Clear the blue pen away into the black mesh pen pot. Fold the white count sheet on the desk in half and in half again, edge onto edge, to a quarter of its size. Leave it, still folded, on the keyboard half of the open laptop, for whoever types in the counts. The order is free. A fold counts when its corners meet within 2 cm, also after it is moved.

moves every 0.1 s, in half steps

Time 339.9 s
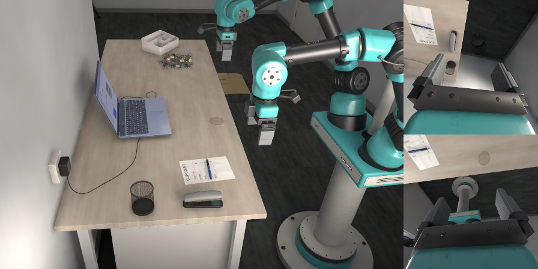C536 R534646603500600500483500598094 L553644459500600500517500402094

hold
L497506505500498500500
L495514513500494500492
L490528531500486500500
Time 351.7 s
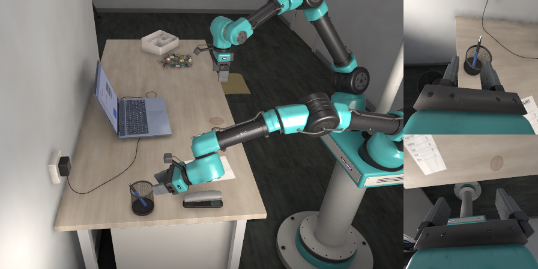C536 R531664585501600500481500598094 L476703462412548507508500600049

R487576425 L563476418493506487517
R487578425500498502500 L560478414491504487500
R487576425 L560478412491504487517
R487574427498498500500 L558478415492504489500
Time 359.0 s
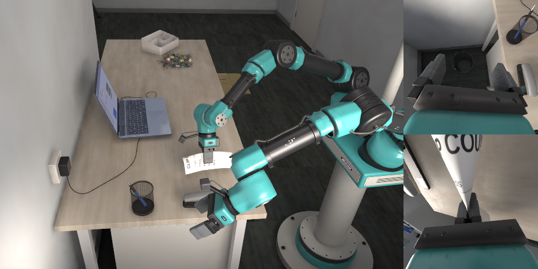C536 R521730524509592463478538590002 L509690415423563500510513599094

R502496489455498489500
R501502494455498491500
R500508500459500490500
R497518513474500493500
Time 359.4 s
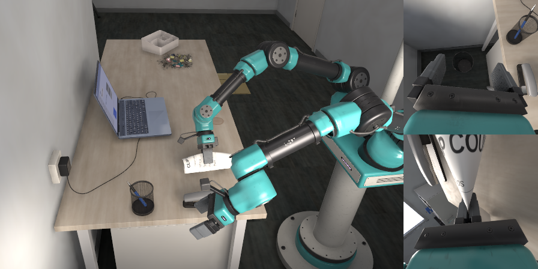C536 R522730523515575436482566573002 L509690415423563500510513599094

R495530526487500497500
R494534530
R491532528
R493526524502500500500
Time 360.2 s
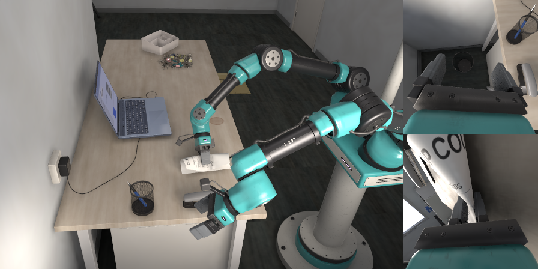C536 R519738533516576436482565573022 L509690415423563500510513599094

R494490520522500506524
R494488520524500507500
R494488522528500507520
R496490521530500506500
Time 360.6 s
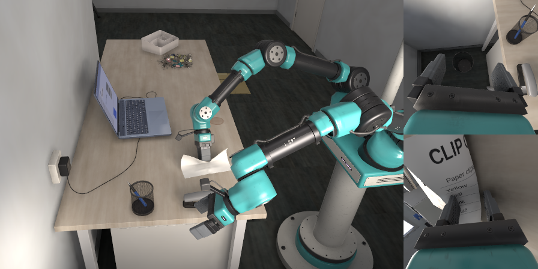C536 R518736537512587451479550584054 L509690415423563500510513599094

R495488524530500508511
R495488526532500508500
R493484526530498508500
R493480524529488511500
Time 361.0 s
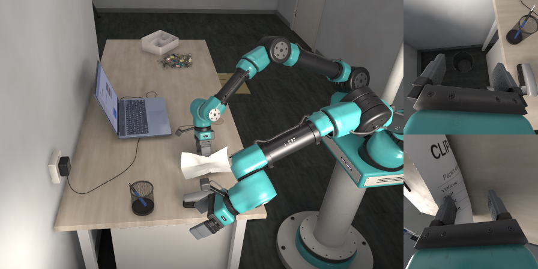C536 R517733543507596473476528593065 L509690415423563500510513599094

R495478524527476513493
R496480519523460514500
R497480517521444512487
R498484511518430511500
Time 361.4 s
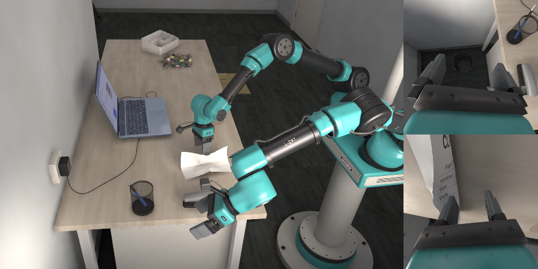C536 R516728547502600492447508585052 L509690415423563500510513599094

R497486505514422507494
R498490500509418504500
R501494496505416503500
R504498489502418502500
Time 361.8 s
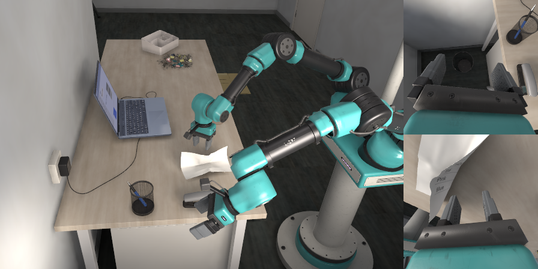C536 R515726548500600500408500538046 L509690415423563500510513599094

R503502487500424502500
R503504487500432500500
R502504489500444500500
R502504489500460500500
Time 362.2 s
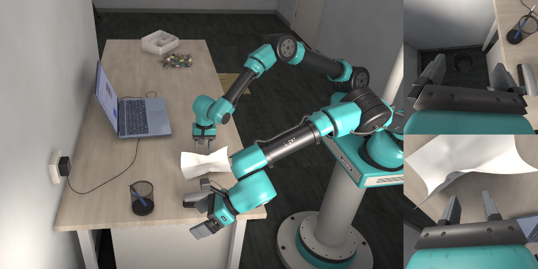C536 R516727545500600500401500487046 L509690415423563500510513599094

R502504491500476500500
R501504496500488500500
hold
hold
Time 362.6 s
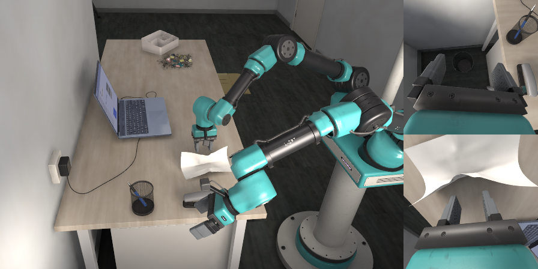C536 R516727544500600500403500476046 L509690415423563500510513599094

hold
R502504491500498500500
R505510483500496500500
R507518474500496500500
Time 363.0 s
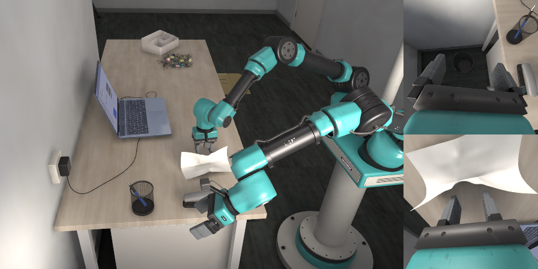C536 R517729541500600500403500474046 L509690415423563500510513599094

R508522470500496500500
R508524468
R507526472
R506530478
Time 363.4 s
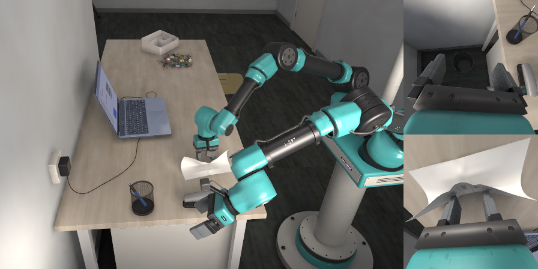C536 R519734535500600500404500473046 L509690415423563500510513599094

R507532482
R505530485
R502530489
R502528491
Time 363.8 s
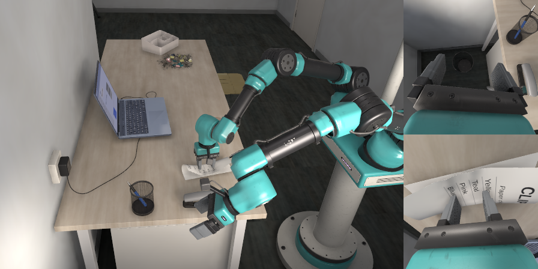C536 R520741532500600500404500473046 L509690415423563500510513599094

R501520494
R501512496
R502508500
R500500502
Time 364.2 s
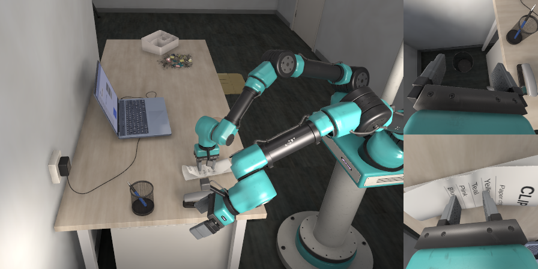C536 R520742532500600500404500473046 L509690415423563500510513599094

R499488506500500500507
R497468513
R496456519500500500524
R493456524 L500500500
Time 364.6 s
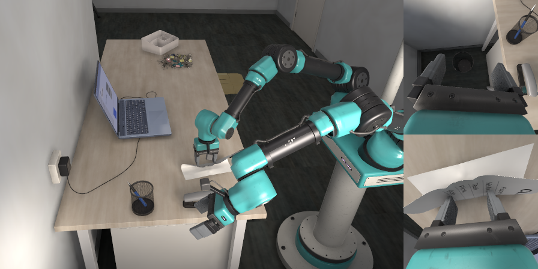C536 R519735535500600500404500473066 L509690415423563500510513599094

R493466524500500500524
R498486509
R504510491500500500513
R506524480
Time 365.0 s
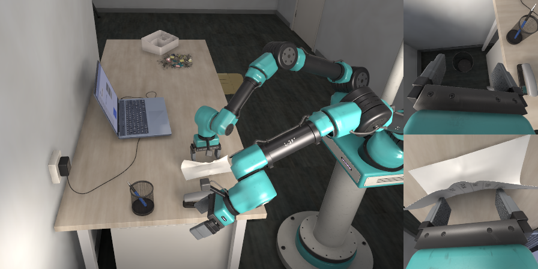C536 R519734535500600500404500473093 L509690414423563500510513599094

R504530479
R505534483
R503534487
R502530491
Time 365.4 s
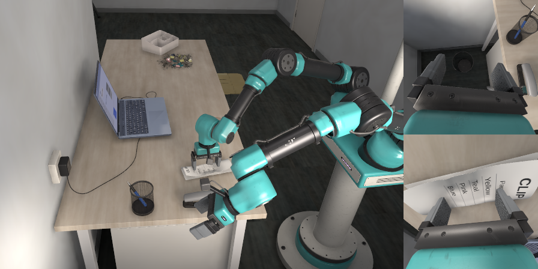C536 R520741532500600500404500473093 L509690414423563500510513599094

R501522494
R502514498
R502508500
R500500502
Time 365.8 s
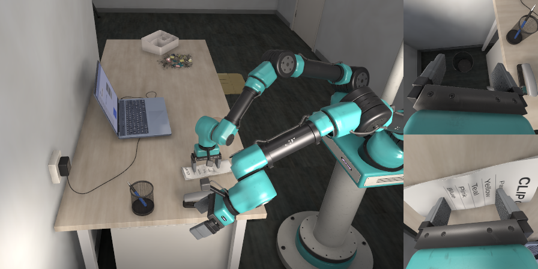C536 R520742532500600500404500473093 L509690414423563500510513599094

R501486504500500500492
R505466513
R510452520500500502490
R519458525500500502490
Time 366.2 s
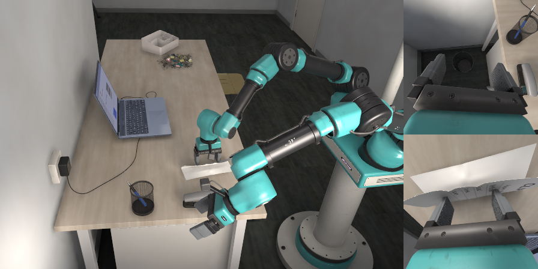C536 R521735535499600500404499473075 L509690415423563500510513599094

R531474522500500500475
R536488517
R539496512500500500473
R539502510
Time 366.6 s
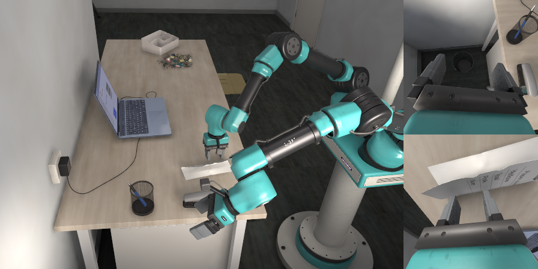C536 R529733538499600500404499473043 L509690414423563500510513599094

R538504509500500498478
R537516501
R536528495500500500493
R525536493
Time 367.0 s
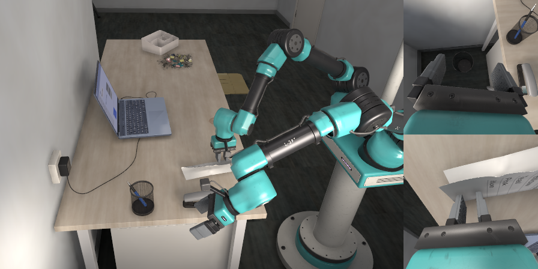C536 R537737538500600500404500473023 L509690414423563500510513599094

R513536491
R505534493
R503526495
R502514498
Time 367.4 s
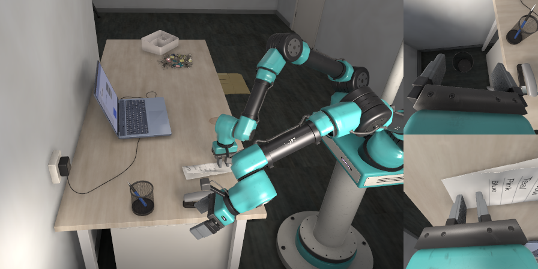C536 R538742537500600500404500473023 L509690415423563500510513599094

R502508500
R500498502
R497484505
R481464506
R462452506
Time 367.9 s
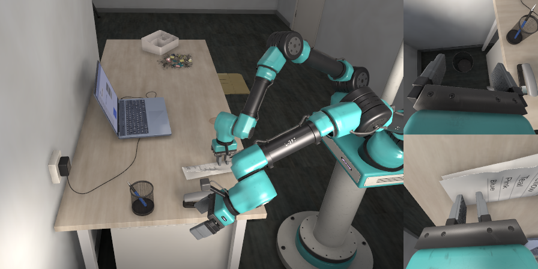C536 R537738538500600500404500473023 L509690414423563500510513599094

R441460500
R427476492
R415490483
R411496475
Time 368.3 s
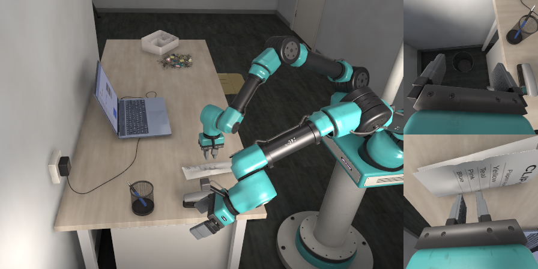C536 R521732536500600500404500473023 L509690415423563500510513599094

R415504472
R423508475
R440516475
R454524473
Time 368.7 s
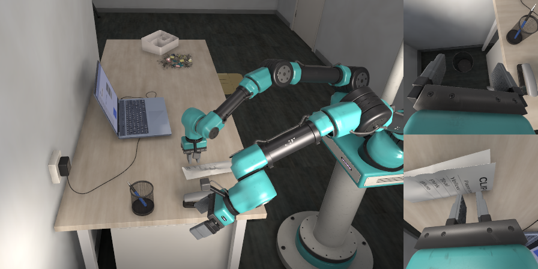C536 R505734531500600500404500473023 L509690415423563500510513599094

R469532476
R482538483
R494534489
R498528492
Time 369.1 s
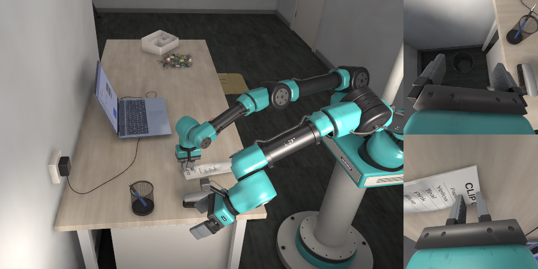C536 R501742527500600500404500473023 L509690415423563500510513599094

R499516496
R502508498
R502500498
R502488500500500500507
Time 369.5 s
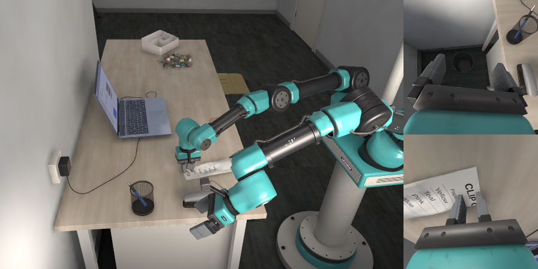C536 R501742526500600500404500473023 L509690414423563500510513599094

R504468501
R511454504500500500521
R526460507
R535470511
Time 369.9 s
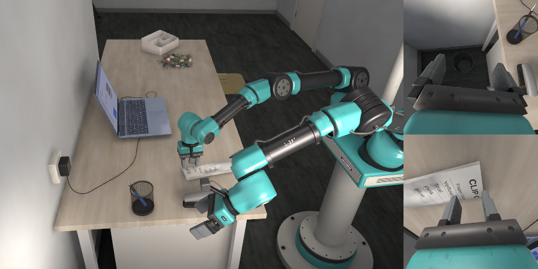C536 R504735527500600500404500473048 L509690414423563500510513599094

R524484509
R509494504
hold
hold
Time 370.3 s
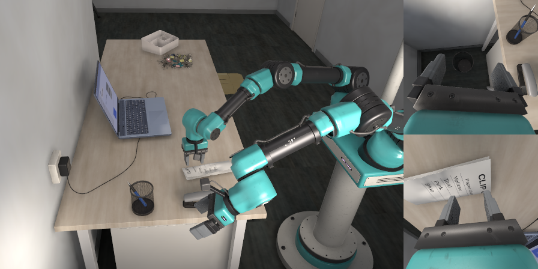C536 R507733528500600500404500473050 L509690415423563500510513599094

R520492506500500500521
R539484512500500500540
R546478513
R541484512500500500530
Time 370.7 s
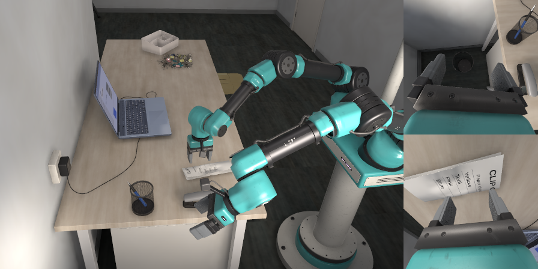C536 R514730530500600500404500473073 L509690414423563500510513599094

R528490509
R513500505
hold
hold
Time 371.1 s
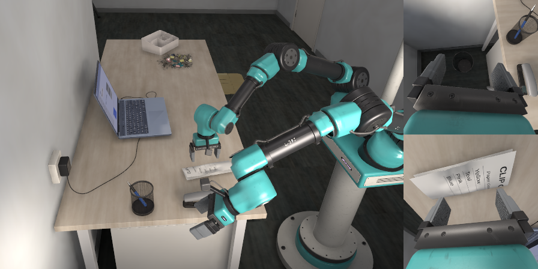C536 R518729532500600500404500473094 L509690415423563500510513599094

hold
R506512499500498500500
R514526497500496500500
R519538494500496500500
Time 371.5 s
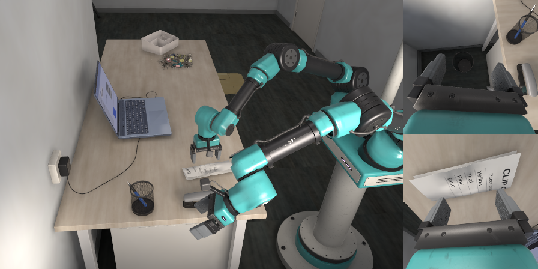C536 R519732531500600500404500471094 L509690414423563500510513599094

R521544494500496500500
R516542497500496500500
R506534499
R502528500
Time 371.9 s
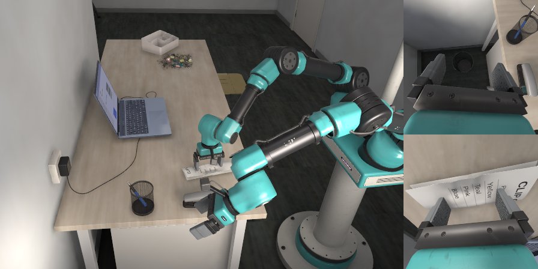C536 R522740531500600500405500469094 L509690415423563500510513599094

R500522500
R500512500
R500510500500500500495
hold
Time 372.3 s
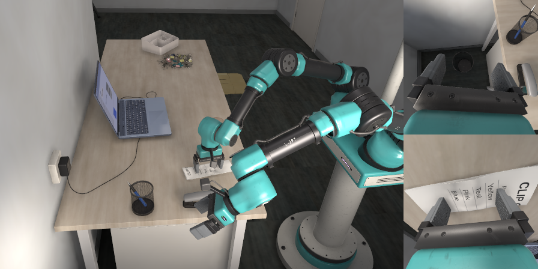C536 R522742530500600500405500469091 L509690415423563500510513599094

hold
hold
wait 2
R502510500500500500490
R502510500500500500490
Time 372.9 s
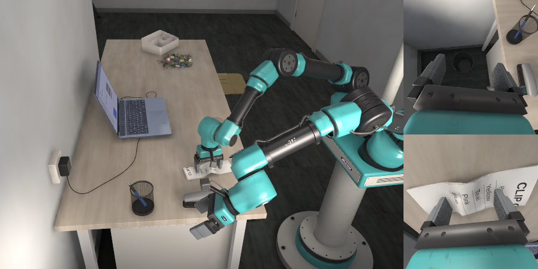C536 R522742530500600500405500469082 L509690415423563500510513599094

R502510502500500500490
R500510502500500500490
R500510500500500500490
R502510500500500500490
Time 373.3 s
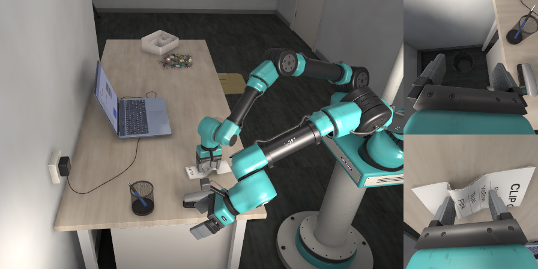C536 R522742530500600500405500469063 L509690415423563500510513599094

R502510500500500502490
R500510500500500502490
R500510500500500500490
R500510500500500500490
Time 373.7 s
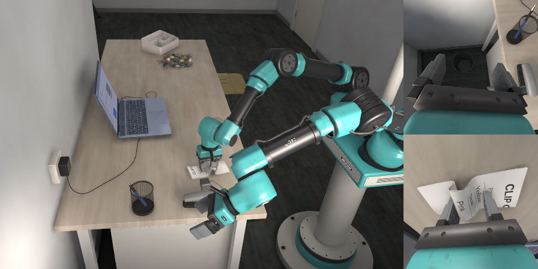C536 R522742530500600500405500469044 L509690414423563500510513599094

R500510500500500500490
R502510500500500500490
hold
hold
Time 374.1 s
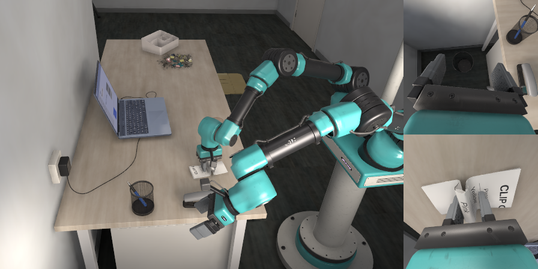C536 R522742530500600500405500469032 L509690415423563500510513599094

hold
hold
R502510502500500500490
R502510502500500500490
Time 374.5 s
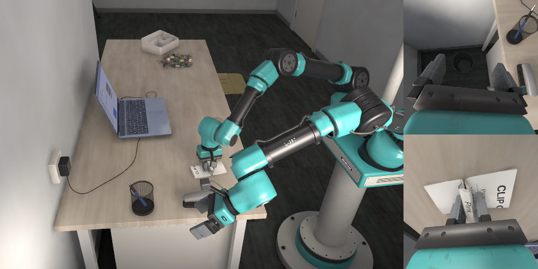C536 R522742530500600500405500469022 L509690414423563500510513599094

R500510500500500500496
hold
hold
hold
R500506500500500500490
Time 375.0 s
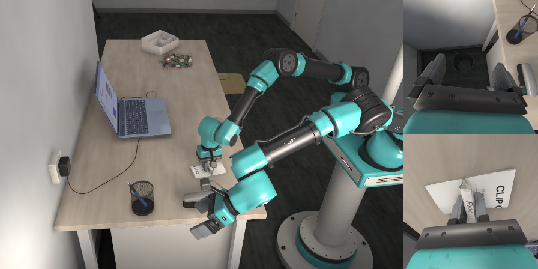C536 R522742530500600500405500469015 L509690415423563500510513599094

R500498500500500500490
R500492500500500500494
R500484500
R500480500
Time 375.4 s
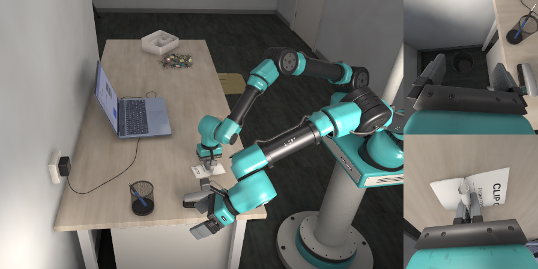C536 R522740530500600500405500469003 L509690414423563500510513599094

R500478500
R500478500
R500474500
R500468500
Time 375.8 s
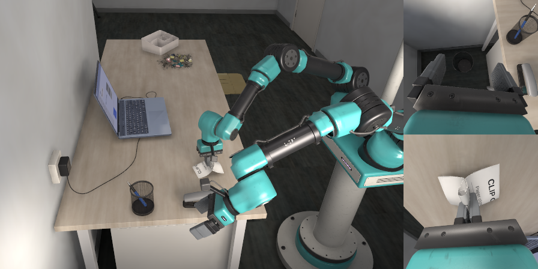C536 R522735530500600500405500469003 L509690414423563500510513599094

R500464500
R500462500
R502460500
R500462500
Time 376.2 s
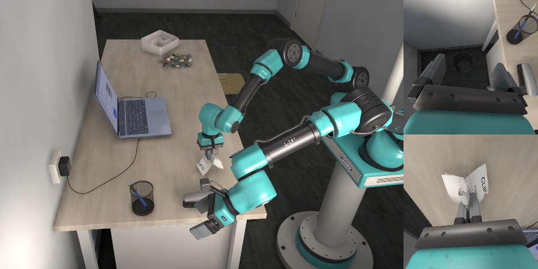C536 R522726530500600500405500469003 L509690414423563500510513599094

R500466500
R500476500
R500488500
hold
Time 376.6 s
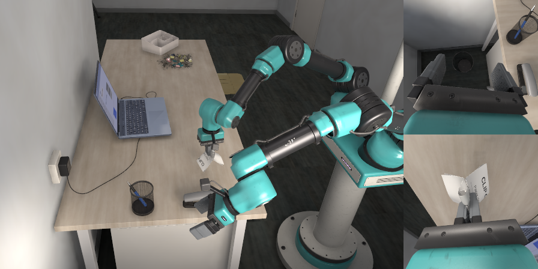C536 R522722530500600500405500469003 L509690414423563500510513599094

R500500500
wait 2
R497502507503506505500
R495502515506516511500
R493504526508528519500
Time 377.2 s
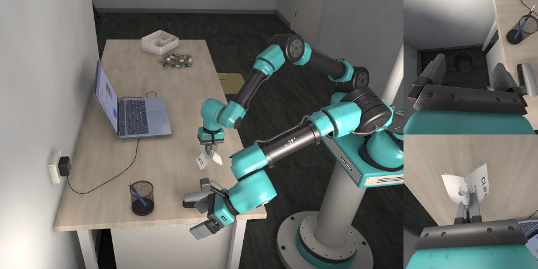C536 R522722533494600503403495477003 L509690414423563500510513599094

R491506535511538526500
R489504537514542530500
R489504537514544530500
R491504536514544530500
